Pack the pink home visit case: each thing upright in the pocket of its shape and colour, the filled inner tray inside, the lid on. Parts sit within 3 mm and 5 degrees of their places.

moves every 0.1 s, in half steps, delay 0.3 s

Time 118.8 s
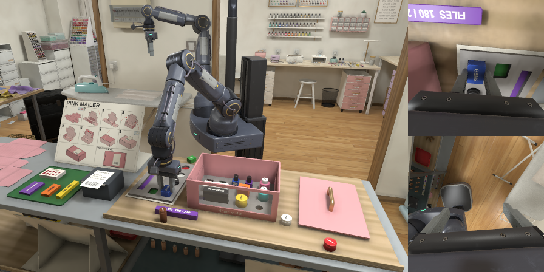C524 R423558688500600500474500597110e499518699 L464655479504599512405500530033e478546529

hold
hold
hold
hold
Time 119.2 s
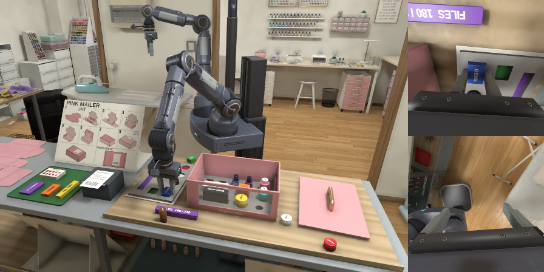C524 R423558688500600500474500597110e499518699 L464657479504599512405500530033e478547529

hold
hold
L500480498
L501462490498500500500
L502454468496498502500
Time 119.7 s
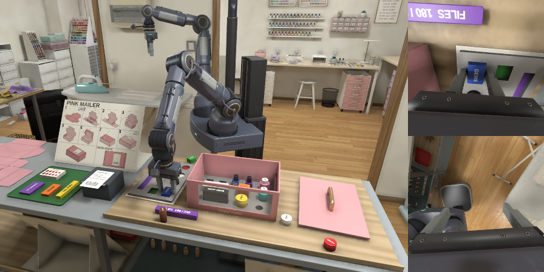C524 R423558688500600500474500597110e499518699 L464657479504599512404500530041e478547529

L501456442494498502493
L501462418492498502500
L502468406492498504500
L502472404492496504500
